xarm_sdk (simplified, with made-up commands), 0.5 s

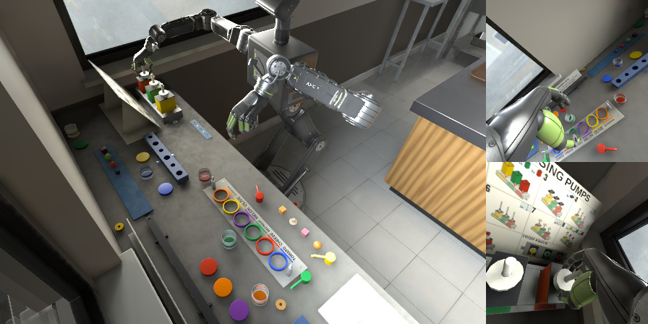R 486 -537 141, 0 0 -100, 95 -32 0, 38, tips 15 22 124, 24 75 125, 5 75 125, -10 40 61, -21 40 55. L 422 331 346, 1 1 -100, -100 0 -1, 59, tips 15 -10 124, 24 -84 126, 7 -84 125, -10 -40 66, -21 -39 59. Base. Camera 814 931 962, -37 -57 -73, -84 54 1
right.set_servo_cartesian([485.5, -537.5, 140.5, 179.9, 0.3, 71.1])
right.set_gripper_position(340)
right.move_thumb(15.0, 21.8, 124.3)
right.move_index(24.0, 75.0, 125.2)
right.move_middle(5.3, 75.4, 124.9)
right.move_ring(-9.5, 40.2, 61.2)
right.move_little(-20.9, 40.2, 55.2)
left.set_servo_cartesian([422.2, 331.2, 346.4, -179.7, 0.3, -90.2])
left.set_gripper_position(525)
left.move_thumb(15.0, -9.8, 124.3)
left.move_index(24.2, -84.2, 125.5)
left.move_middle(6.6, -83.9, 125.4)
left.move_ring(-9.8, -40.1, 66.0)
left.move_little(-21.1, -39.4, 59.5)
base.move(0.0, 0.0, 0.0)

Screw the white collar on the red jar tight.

right.set_servo_cartesian([484.7, -535.1, 139.5, 179.5, 0.5, 21.2])
right.set_gripper_position(212)
right.move_thumb(18.9, 53.8, 113.3)
right.move_index(21.4, 57.1, 121.2)
right.move_middle(5.8, 57.8, 119.1)
right.move_ring(-10.4, 41.1, 56.8)
right.move_little(-21.1, 41.1, 52.0)
left.set_servo_cartesian([422.1, 331.4, 346.4, -179.6, 0.3, -90.2])
left.set_gripper_position(521)
left.move_thumb(14.9, -10.1, 124.3)
left.move_index(24.2, -85.0, 125.5)
left.move_middle(6.7, -83.7, 125.4)
left.move_little(-21.7, -39.5, 59.0)
base.move(0.1, 0.1, 0.0)
